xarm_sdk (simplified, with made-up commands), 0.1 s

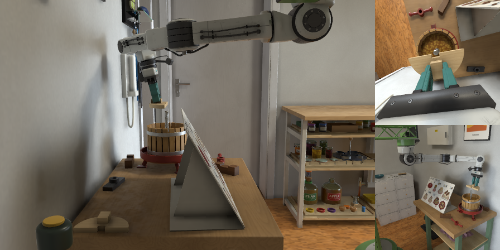R 817 -324 287, -21 0 -98, 1 100 0, 27. Base. Camera 671 1057 410, 2 -99 -17, -100 -1 -1
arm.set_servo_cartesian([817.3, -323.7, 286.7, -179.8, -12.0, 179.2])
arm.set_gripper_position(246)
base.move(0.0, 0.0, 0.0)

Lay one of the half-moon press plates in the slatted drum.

arm.set_servo_cartesian([817.5, -323.7, 280.2, -179.8, -12.0, 179.1])
arm.set_gripper_position(1)
